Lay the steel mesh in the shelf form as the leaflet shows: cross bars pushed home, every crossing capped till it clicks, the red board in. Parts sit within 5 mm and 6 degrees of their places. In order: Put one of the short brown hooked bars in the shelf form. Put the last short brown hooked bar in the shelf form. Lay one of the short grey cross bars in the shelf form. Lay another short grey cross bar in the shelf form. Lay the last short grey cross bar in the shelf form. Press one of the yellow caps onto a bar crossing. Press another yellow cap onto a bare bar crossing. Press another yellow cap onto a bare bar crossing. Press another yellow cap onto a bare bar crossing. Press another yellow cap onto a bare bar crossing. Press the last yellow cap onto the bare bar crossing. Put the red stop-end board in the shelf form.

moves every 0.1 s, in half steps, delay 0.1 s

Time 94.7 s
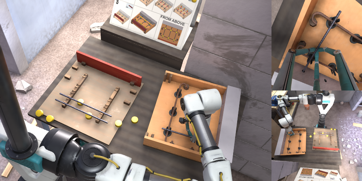C554 R577794404501600499530500595002t500489698i505503699m495503699e568716312

R496474500t500494501
R489454502
R472430508500502500500m498501500
R448416515
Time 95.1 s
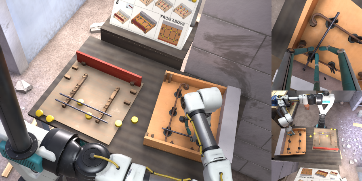C554 R576790404501600499531500595021t500483700i514508699m486508700e568716313

R419424528500504500500
R390446539
R370470544500504500500
R360486547500504500500e515484568
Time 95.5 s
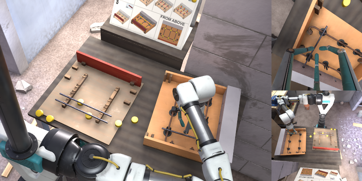C554 R563778409501600500532500595022t500482700i515508699m485509700e570715320

R356494548e513480579
R357496550501504502500
R354498549499504503500
R354498549499506503500
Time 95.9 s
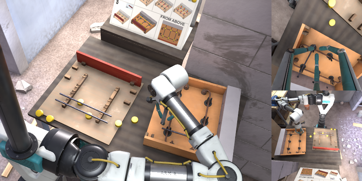C554 R539777417502600500534500594022t500482700i515508699m485509700e571711335

R354498549
R354498549501504502500e489482621
R354496549501504502500e481480626
R357496550501504502500e471480630
